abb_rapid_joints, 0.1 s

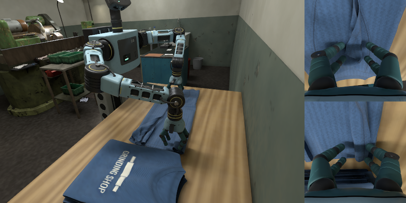R joints 78 50 -94 74 86 -76 21, 537 -334 34, -2 0 -100, 100 6 -2, 44, tips 18 -30 131, 19 30 131, -19 30 131, -19 -31 131. L joints 94 39 -118 115 -92 67 -101, 369 127 39, -10 0 -100, -99 -7 10, 45, tips 19 30 131, 19 -30 131, -19 -30 131, -19 30 131. Torso joints 694. Base. Camera 727 -846 536, -43 77 -47, 89 46 -6
T_ROB_R: MoveAbsJ [77.6,50.3,-94.1,74.0,86.5,-75.9,20.6], vmax, fine, tool0;
T_ROB_R: g_MoveTo 44.3;
T_ROB_R: Set_thumb [18.4,-30.3,131.1];
T_ROB_R: Set_index [18.6,30.2,130.7];
T_ROB_R: Set_middle [-18.6,30.3,130.8];
T_ROB_R: Set_ring [-18.6,-30.6,131.1];
T_ROB_L: MoveAbsJ [94.4,39.3,-117.9,115.5,-92.3,67.2,-101.4], vmax, fine, tool0;
T_ROB_L: g_MoveTo 44.6;
T_ROB_L: Set_thumb [18.7,30.4,131.1];
T_ROB_L: Set_index [18.6,-30.4,130.7];
T_ROB_L: Set_middle [-18.6,-30.3,131.0];
T_ROB_L: Set_ring [-18.6,30.5,130.8];
Set_torso [694.2];
Set_base [0.0,0.0,0.0];

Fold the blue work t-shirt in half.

T_ROB_R: MoveAbsJ [77.8,47.0,-94.1,69.0,88.1,-79.3,18.7], vmax, fine, tool0;
T_ROB_R: g_MoveTo 44.8;
T_ROB_R: Set_thumb [18.4,-30.7,130.9];
T_ROB_R: Set_index [18.6,30.4,130.7];
T_ROB_R: Set_middle [-18.6,30.4,130.7];
T_ROB_R: Set_ring [-18.6,-31.1,130.7];
T_ROB_L: MoveAbsJ [93.6,38.8,-117.3,113.3,-89.5,67.8,-104.1], vmax, fine, tool0;
T_ROB_L: Set_thumb [18.7,30.3,131.1];
T_ROB_L: Set_index [18.6,-30.6,130.7];
T_ROB_L: Set_middle [-18.6,-30.4,131.1];
Set_base [-0.1,0.1,0.0];
